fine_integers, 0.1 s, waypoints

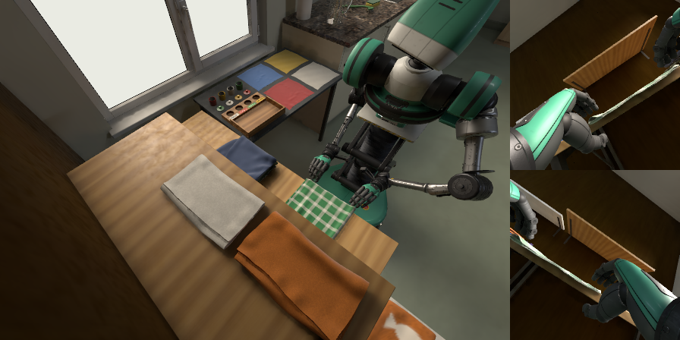R 423 -107 -4, 89 14 -43, 43 6 90, 49, tips 15 15 125, 21 79 125, 4 79 125, -13 79 122, -27 81 109. L 427 88 -5, 89 -14 -43, -42 6 -90, 50, tips 15 -15 124, 21 -79 125, 4 -80 125, -12 -79 122, -28 -81 110. Base. Camera 1042 139 949, -39 -43 -81, -69 72 -6
42347,-10658,-383,14301,16687,10526,4937,1524,1467,12460,2091,7904,12533,401,7903,12504,-1273,7934,12165,-2738,8133,10936,42704,8813,-474,-14274,16633,-10606,4972,1519,-1455,12401,2101,-7903,12539,373,-7952,12504,-1216,-7945,12164,-2753,-8119,10967,0,0,0

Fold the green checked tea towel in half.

42893,-10701,-413,14303,16685,10528,4884,1528,1447,12460,2088,7910,12532,406,7891,12498,-1271,7946,12167,-2733,8147,10935,43160,8816,-505,-14300,16628,-10615,4938,1526,-1436,12401,2099,-7913,12539,376,-7954,12500,-1214,-7875,12166,-2748,-8059,10965,45,1,-1
